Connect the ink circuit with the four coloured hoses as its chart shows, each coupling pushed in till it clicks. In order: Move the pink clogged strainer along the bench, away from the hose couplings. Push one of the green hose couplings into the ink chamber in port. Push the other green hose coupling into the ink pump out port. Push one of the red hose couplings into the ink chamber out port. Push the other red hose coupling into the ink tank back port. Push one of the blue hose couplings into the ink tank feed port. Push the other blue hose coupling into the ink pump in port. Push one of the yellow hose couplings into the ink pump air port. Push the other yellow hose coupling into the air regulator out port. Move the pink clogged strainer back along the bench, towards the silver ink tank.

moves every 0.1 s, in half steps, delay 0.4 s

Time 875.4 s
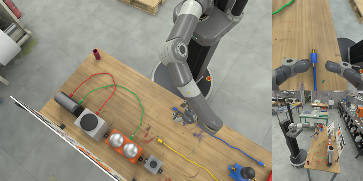C567 R538813349457574552568489572030t500473658i530622659m500525660r470623658e522701376

R501514501
R500508500
hold
R501504501
hold
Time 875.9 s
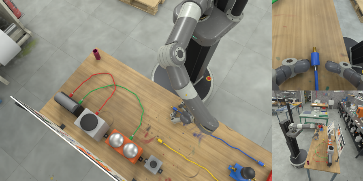C567 R537822351457574552568489573029t500473658i530622659m500525660r470623658e520708376

Rt500503501i500502498m500495499r500501499
Rt500504501
Rm500495500
Rt500503501i500503497m500495500r500502498
Rt500503501m500495500
Rm500495500
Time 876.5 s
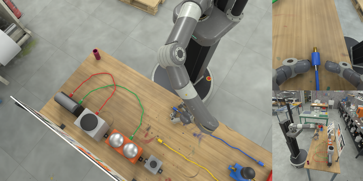C567 R536822350456574551568490573025t500474657i530622660m500523660r470623659e521708376

Rt500503500m500495500
Rt500503500m500495500
Rt500499500m500499499
Rt500506497i500502498m500489493r500501499
Rt500513493i500499501m500479486r500497502
